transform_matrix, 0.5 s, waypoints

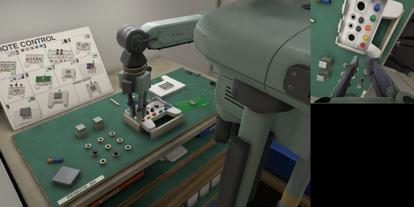R 518 131 94, 1 -1 -100, -87 -48 0, 20. Base. Camera -83 432 551, 72 -44 -53, -53 -85 -1
matrix: 0.484 -0.875 0.010 0.518 -0.875 -0.484 -0.009 0.131 0.013 -0.004 -1.000 0.094; gripper: 0.020
base: 0.000 0.000 0.000

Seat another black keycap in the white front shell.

matrix: 0.803 -0.595 0.004 0.451 -0.595 -0.803 0.000 0.245 0.003 -0.002 -1.000 0.063
